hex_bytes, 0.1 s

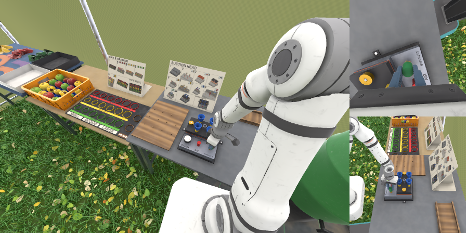R 204 641 333, 0 100 0, -63 0 -78, 25. Base. Camera 737, 0 76 64, 100 0 0

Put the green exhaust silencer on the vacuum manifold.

80180081B800800800FFF800800800
